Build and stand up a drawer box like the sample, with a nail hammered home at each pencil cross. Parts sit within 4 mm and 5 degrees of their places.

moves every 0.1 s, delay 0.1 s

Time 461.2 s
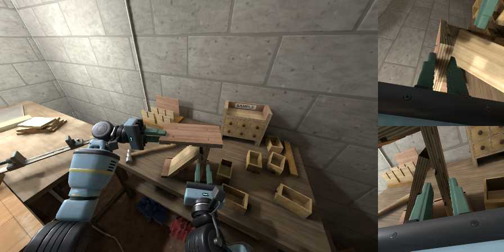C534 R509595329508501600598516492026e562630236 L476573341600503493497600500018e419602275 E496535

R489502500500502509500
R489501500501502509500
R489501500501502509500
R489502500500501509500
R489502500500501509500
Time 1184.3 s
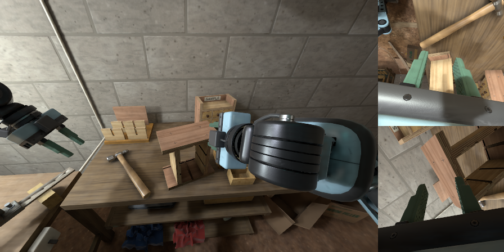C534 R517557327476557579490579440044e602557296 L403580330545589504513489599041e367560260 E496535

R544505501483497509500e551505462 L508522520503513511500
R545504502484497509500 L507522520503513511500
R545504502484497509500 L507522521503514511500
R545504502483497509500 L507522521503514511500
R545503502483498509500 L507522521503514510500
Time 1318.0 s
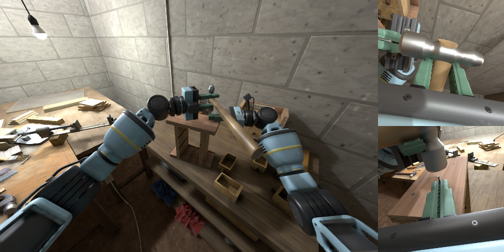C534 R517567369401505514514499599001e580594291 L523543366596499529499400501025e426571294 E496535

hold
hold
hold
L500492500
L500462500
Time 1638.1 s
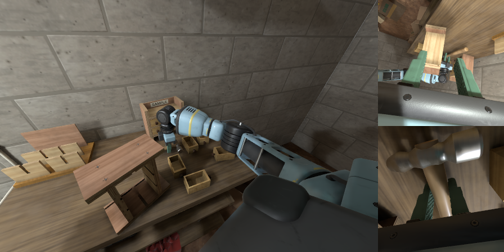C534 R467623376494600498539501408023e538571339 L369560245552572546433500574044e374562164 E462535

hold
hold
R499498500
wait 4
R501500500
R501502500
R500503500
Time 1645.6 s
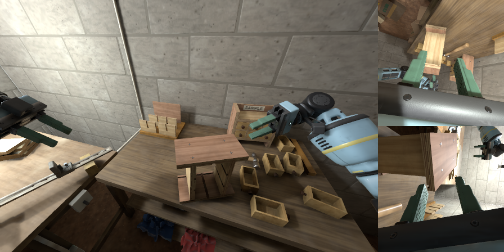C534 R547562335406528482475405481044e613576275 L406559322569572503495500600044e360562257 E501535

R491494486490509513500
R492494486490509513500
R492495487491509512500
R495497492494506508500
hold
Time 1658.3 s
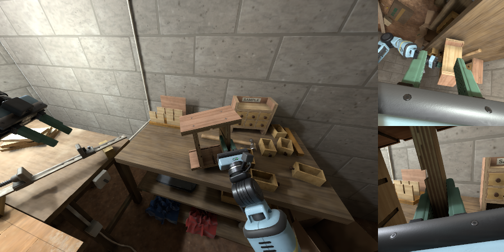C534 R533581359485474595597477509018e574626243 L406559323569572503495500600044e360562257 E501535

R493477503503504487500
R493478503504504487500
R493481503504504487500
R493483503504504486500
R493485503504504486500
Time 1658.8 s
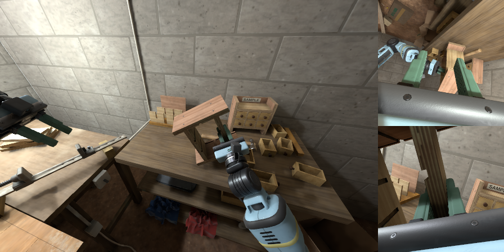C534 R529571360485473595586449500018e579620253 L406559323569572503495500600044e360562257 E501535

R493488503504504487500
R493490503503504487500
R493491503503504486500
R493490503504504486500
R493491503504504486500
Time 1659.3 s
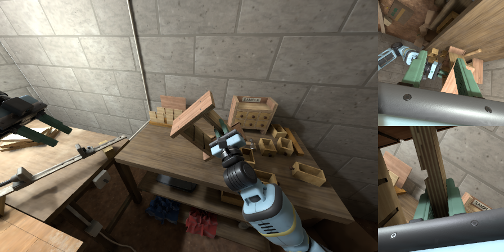C534 R525567362485473595568427490018e582615261 L406559323569572503495500600044e360562257 E501535

R493492503503504486500
R492494503501504486500
R491496503499505486500
R490499504497506486500
R490501505496506487500
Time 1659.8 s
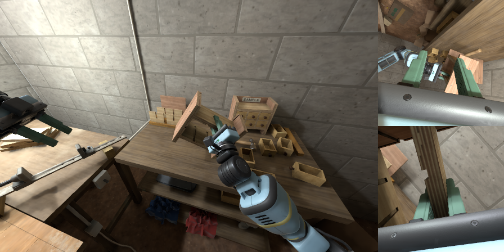C534 R520566364487479597543411487018e583610268 L406559323569572503495500600044e360562257 E501535

R490501505495506487500
R491501504495506487500
R490501504496505487500e493487516
R490502504496505487500e491487516
R492502504495506487500e488489514
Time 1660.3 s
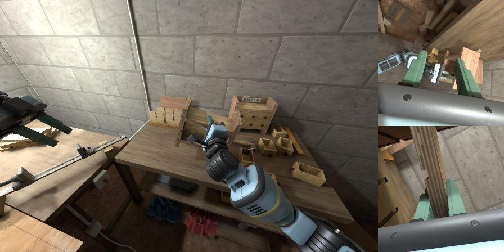C534 R515568367494493600517402494018e579603277 L406559323569572503495500600044e360562257 E501535

R492504504495506487500
R493512503497504490500
R496521501499502494500
R498523500500501497500
R499516500
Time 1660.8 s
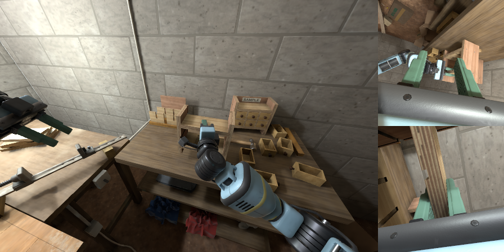C534 R512576369501499600501400499018e574604278 L406560323569572503495500600044e360562257 E501535

R500508499
R500502499500500499500
hold
hold
R500498499
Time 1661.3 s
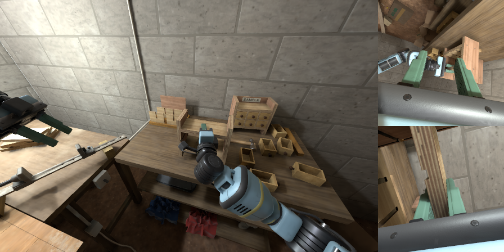C534 R512579368501500600500400500018e574604277 L406559323569572503495500600044e360562257 E501535

hold
hold
R500497499
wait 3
R500501499
R499505499
R499508500
R498506500502499500500
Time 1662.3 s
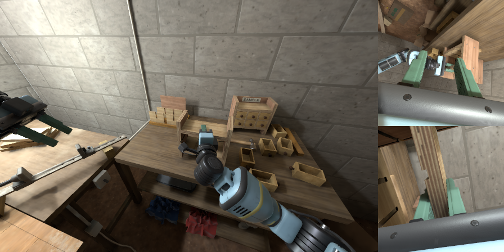C534 R511581368501500600500400500018e574605276 L406560323569572503495500600044e360562257 E501535

R499503500
hold
hold
R500498499
R500500499
R500502499
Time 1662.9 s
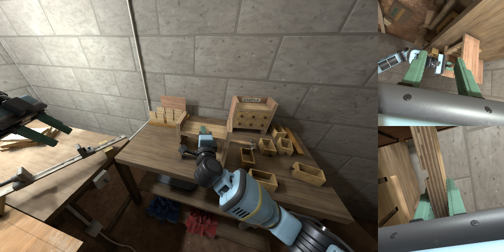C534 R511583368500499600501400499018e574606275 L406559323569572503495500600044e360562257 E501535

R500503499
R500502500
R500503500
R500503499
R500498500
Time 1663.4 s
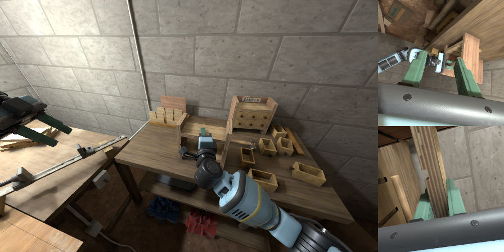C534 R511585369500499600501400499018e575607275 L406559323569572503495500600044e360562257 E501535

R500499500
hold
hold
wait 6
R500499500501500500526
R500500500500500500500
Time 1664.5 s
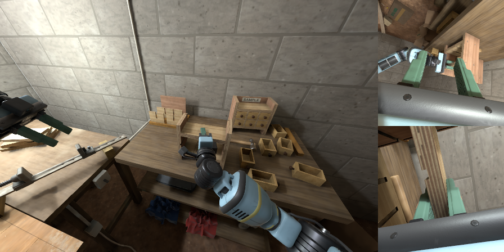C534 R511584369500499600501400499027e574607275 L406559323569572503495500600044e360562257 E501535

hold
hold
hold
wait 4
R500501500
hold
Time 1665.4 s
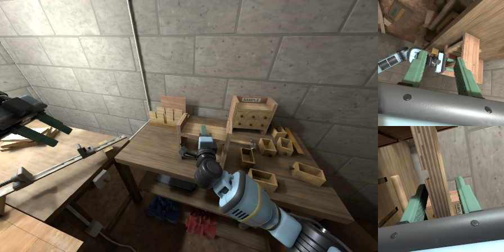C534 R511585369500499600501400499044e574607275 L406560323569572503495500600044e360562257 E501535

hold
R500500499
R500500490
R500499480
R499499474
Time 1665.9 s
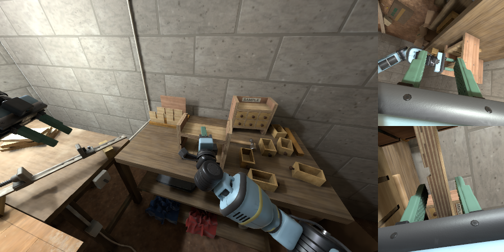C534 R511585364500499600501400499044e575608273 L406559323569572503495500600044e360562257 E501535

R499500471
R500499465e508509487
R500495462502499499500e511507487
R500486476507495496500
R499477495511492493500
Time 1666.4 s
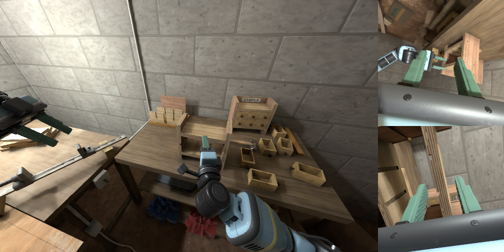C534 R511582348497495600498400495044e581612267 L406559323569572503495500600044e360562257 E501535

R499473506513490492500
R499473508513489491500
R499473506513489491500
R499472505514490492500
R499474505514490492500
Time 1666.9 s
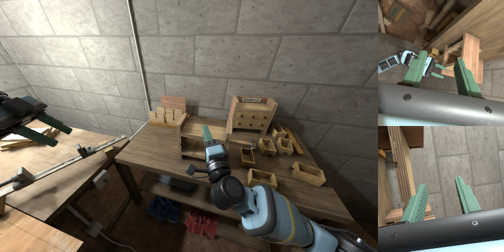C534 R511567351476473593486406469044e592604270 L406560323569572503495500600044e360562257 E501535

R499476505513489491500
R499477502512489490500
R499479500511490489500
R499480499511490489500
R499481498511490489500
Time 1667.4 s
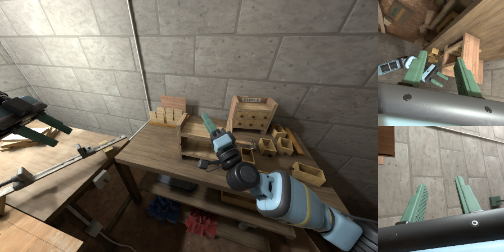C534 R510555351453460579478419445044e602594272 L406560323569572503495500600044e360562257 E501535

R500484497511490488500
R501487497510490487500
R503491496508490486500
R504495494507491485500
R505498493506492484500
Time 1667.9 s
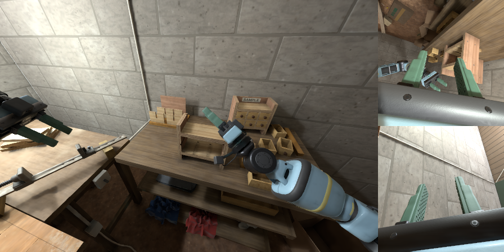C534 R511549349430463561471437428044e610587271 L406560323569572503495500600044e360562257 E501535

R505499493506492484500
R506501493505492484500
R509505492504493483500
R514509488504494483500
R518515485503495482500
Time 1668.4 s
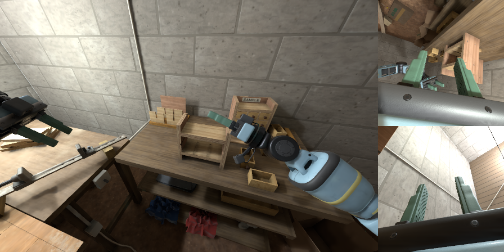C534 R516551344414482548464454419044e616584267 L406560323569572503495500600044e360562257 E501535

R522521484501497481500
R525523483500498481500e527476479
R527523484499498482500e525476479
R528519486499498482500
R529514491498498481500
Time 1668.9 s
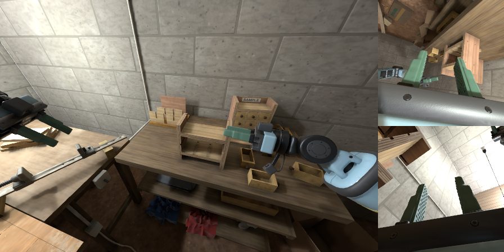C534 R529563336411513544454469417044e629573256 L406559323569572503495500600044e360562257 E501535

R530506495497498481500
R532501499497498482500
R533499501497497482500
R533498501496497481500
R533497501496498481500
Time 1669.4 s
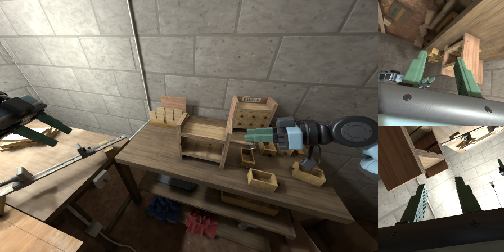C534 R547564335419545539449482416044e633562253 L406559323569572503495500600044e360562257 E501535

R536497499496499482500
R538498496495499482500
R542498490494501482500e506482492
R545498486493503483500
R548498483493505483500
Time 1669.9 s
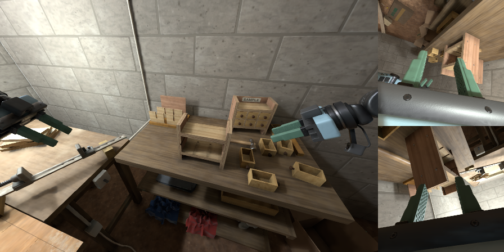C534 R569562331439572534444491418044e636553251 L406559323569572503495500600044e360562257 E501535

R547498481493505483500
R544498482493505485500
R540498484493505487500
R533498487494504489500
R525498490496503491500
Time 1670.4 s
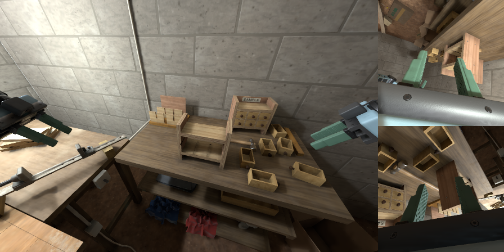C534 R591561322463589529435498424044e639549244 L406559323569572503495500600044e360562257 E501535

R514500495
R504500498499500498500
R500500500
hold
hold
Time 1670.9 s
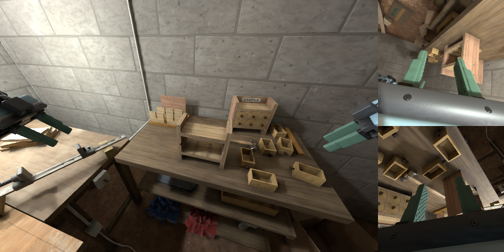C534 R595561321468591527434499425044e639548244 L406559323569572503495500600044e360562257 E501535

B503502494
B507504484
B512508472
B517511461
B522513451
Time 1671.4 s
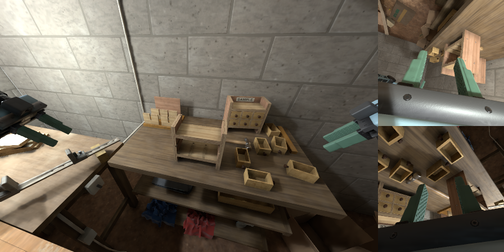C534 R595561321468591527434499425044e639548244 L406559323569572504495500600044e360562257 E501535

B526515443
B529517435
B532518428
B533519425
B534519423
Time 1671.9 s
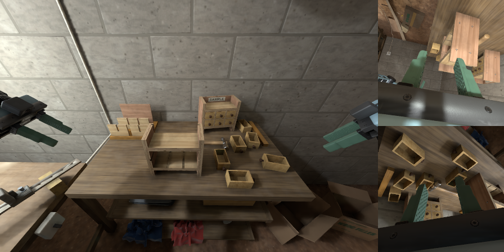C534 R595561321468591527434499425044e639548244 L406559323569572503495500600044e360562257 E501535

B535520422
B535520422
B533519426
B531517430
B528516437
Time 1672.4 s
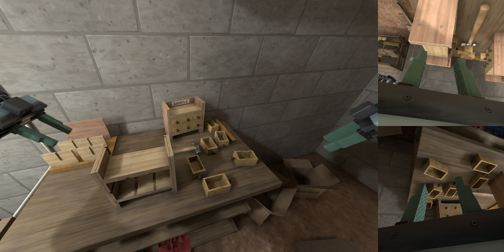C534 R595561321468591527434499425044e639548244 L406559323569572503495500600044e360562257 E501535

B525514444
B521512453
B516510463
B511507474
B506504486
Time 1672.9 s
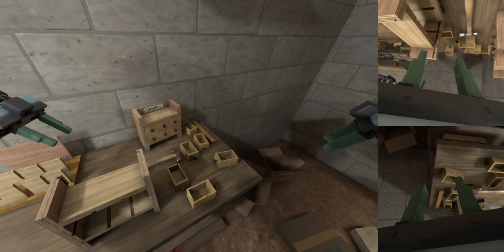C534 R595561321468591527434499425044e639548244 L406559323569572503495500600044e360562257 E501535

hold
hold
hold
hold
hold
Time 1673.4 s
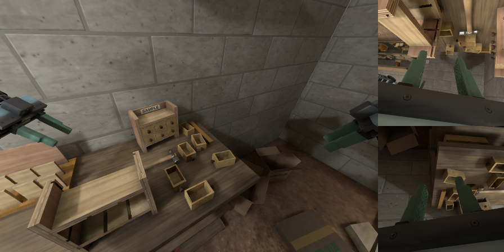C534 R595561321468591527434499425044e639548244 L406559323569572503495500600044e360562257 E501535

R499500500501497502500 L499502502497497500506
R499499499501494503500 L499504504495494501500
R498499499502490505500 L498506507492491502500
R497500499502487507500 L497508509490489502500
R497500499503486508500 L497510510489488502500
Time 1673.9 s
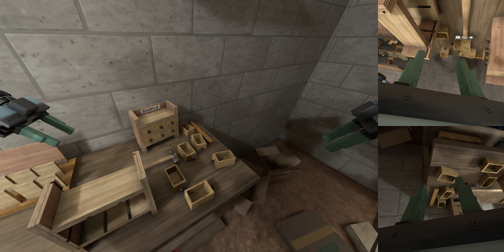C534 R594561321458587524446497416044e639549243 L405562325567574504483511598050e361562258 E501535

R497499498503485508500 L497510511488487502500
R497499498503485508500 L497509511487486502500
R496499498503485508500 L497510510488486503500
R496499498503484508500 L496510510488486503500
R497498497503484508500 L496509510488486503500
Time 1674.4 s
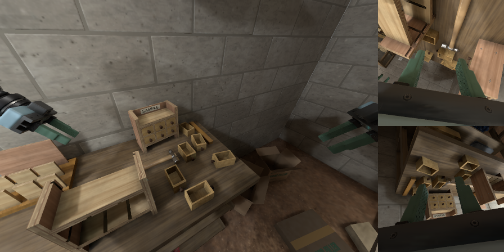C534 R592560319438578512476496403044e639551244 L403568331562578503455532583050e363562262 E501535

R498499497502485508500 L495510509488486503500
R498499497502485508500 L495510509489485503500
R497499498503486507500 L494510509490485504500
R498499498502488506500 L494509508490485504500
R498499498502490505500 L493509508490485503500
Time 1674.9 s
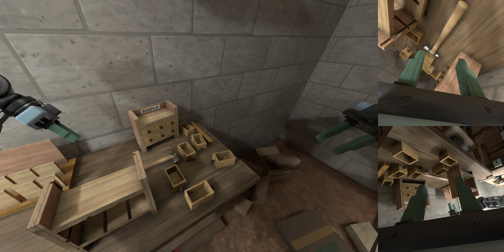C534 R591559318428569499500498400044e637554249 L400572336557582503435543562050e364561265 E501535

R499499498501493504500 L493509508490485503500
R499500499501496502500 L494509508489485504500
R500500500 L494508507489485504500
L493505506491485503500
L493502505491485503500
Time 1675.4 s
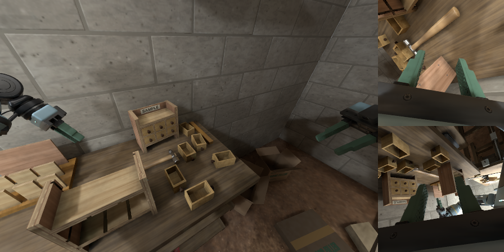C534 R590559318425566495507500400044e636555250 L396577339551586502418547532050e366560268 E501535

L493500504491484503500
L493497503492484503500e499492500
L492496502493484504500e496487498
L492496502493483504500e497488499
L492497502492483503500e500493501
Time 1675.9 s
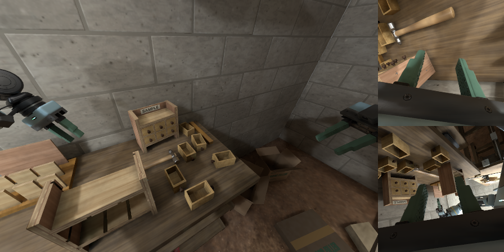C534 R590559318425566495507500400044e636555250 L392575341544590504410544499050e366556268 E501535

L492497503492483503500e501494502
L491499503492484503500
L491501503493485504500
L494501502496491503500
L498501501499497501500
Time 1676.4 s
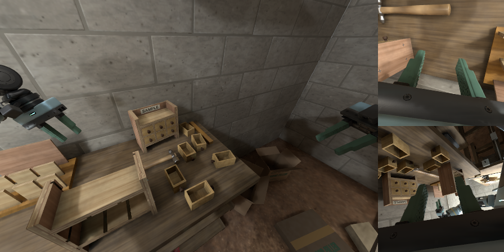C534 R591559318425566495507500400044e636555250 L388575342537593503412537469050e367554270 E501535

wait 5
L500501499
hold
L500500500
hold
hold
L493505502497493503500
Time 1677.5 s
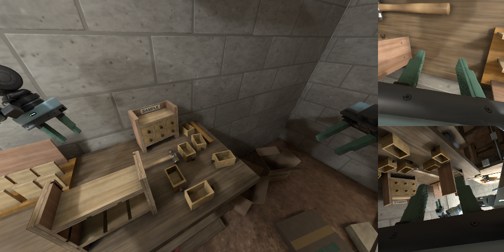C534 R590559318425566495507500400044e636555250 L388575342537593503412537469050e366554270 E501535

L486511505495486505500
L483513506494484506500
L482514506494484507500
L482514506494484508500
L483514506494484507500
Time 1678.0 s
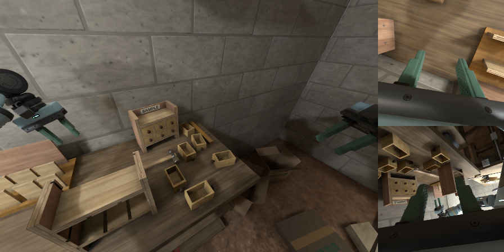C534 R590559318425566495507500400044e636555250 L380581345527596502420524445050e368554271 E501535

L482513505494483507500
L482512504494483507500
L482508503496484507500
L482504502497484507500
L481501501497483507500
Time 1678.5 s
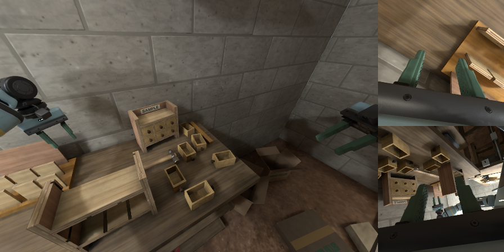C534 R591559318425566495507500400044e636555250 L369587347513599499441506419050e370553274 E501535

L482499500498483507500
L482497500499482507500
L481497499498482507500
L481498499498483507500
L482498499499483507500
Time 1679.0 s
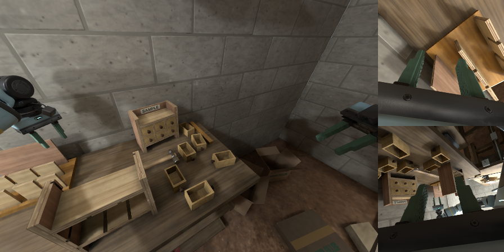C534 R591559318425566495507500400044e636555250 L359586347500600497471497404050e371551275 E501535

L482496499499483506500
L482495498499483506500
L481494498500483507500
L480493497501483508500
L480492496502483508500e497493498
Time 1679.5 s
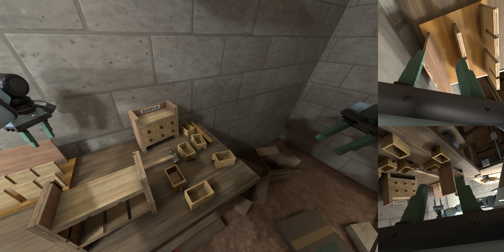C534 R591559318425566495507500400044e636555250 L350583346490599495500495400050e371549276 E501535

L480491495502483508500e497493497
L480491495502484507500e498493498
L480492495501484507500
L480491496501483508500
L482492496502484508500
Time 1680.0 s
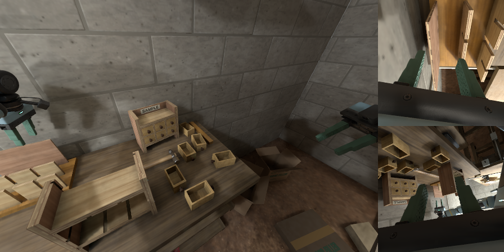C534 R591559318425566495507500400044e636555250 L339579343477597493531500405050e371545276 E501535

L483498496502486506500
L483506495501489505500
L488513497
L492516498500498501500
L496510499
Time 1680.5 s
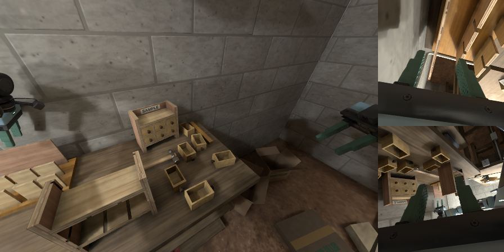C534 R591559318425566495507500400044e636555250 L331581341470595490549506413050e371547275 E501535

hold
L501500500
hold
L500502500
L497509499501501500500
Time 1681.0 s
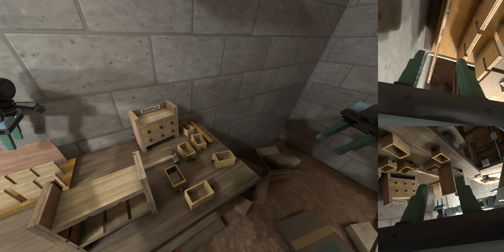C534 R591559318425566495507500400044e636555250 L331583341470595490549506413050e371547275 E501535

L495517497
L493522497501501501500
L493523498
L494520498
L495514499
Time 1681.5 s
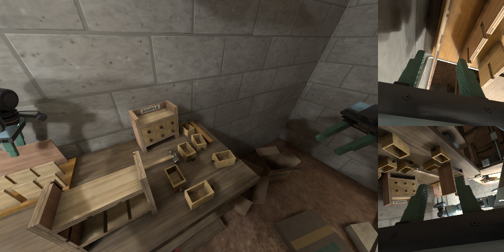C534 R591559318425566495507500400044e636555250 L328593339469595491548507412050e368553272 E501535

L497507500
hold
hold
L500500500500500500460
L500500500500500500460
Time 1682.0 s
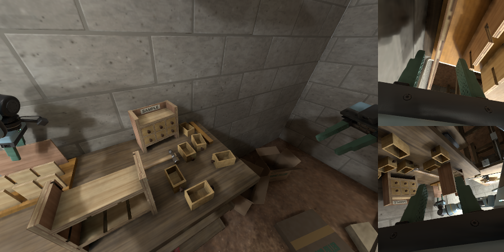C534 R591559318425566495507500400044e636555250 L327595339469595491548508412043e368553272 E501535

L500500500500500500460
L500500500500500500471
hold
L500500500
hold
